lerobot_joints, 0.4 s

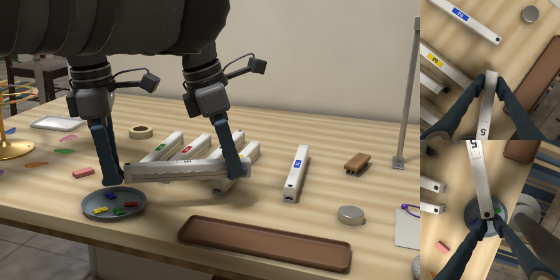R joints 85 -13 -101 91 -131 100 -90, 358 191 70, 10 -2 -99, -25 -97 0, 12. L joints 63 38 -71 106 88 -103 82, 564 140 74, 30 -7 -95, -24 -97 0, 20. Camera 261 -555 410, 32 88 -35, 94 -35 0
{"right_j1.pos": 84.8, "right_j2.pos": -13.3, "right_j3.pos": -101.3, "right_j4.pos": 90.9, "right_j5.pos": -131.3, "right_j6.pos": 99.6, "right_j7.pos": -90.5, "right_grip.pos": 9, "left_j1.pos": 62.6, "left_j2.pos": 37.8, "left_j3.pos": -71.4, "left_j4.pos": 106.4, "left_j5.pos": 88.2, "left_j6.pos": -102.9, "left_j7.pos": 81.6, "left_grip.pos": 16}

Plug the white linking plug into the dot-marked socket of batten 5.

{"right_j1.pos": 84.8, "right_j2.pos": -13.5, "right_j3.pos": -101.3, "right_j4.pos": 90.9, "right_j5.pos": -131.0, "right_j6.pos": 99.8, "right_j7.pos": -90.4, "right_grip.pos": 24, "left_j1.pos": 62.6, "left_j2.pos": 37.8, "left_j3.pos": -71.3, "left_j4.pos": 106.2, "left_j5.pos": 88.0, "left_j6.pos": -102.8, "left_j7.pos": 81.5, "left_grip.pos": 0}
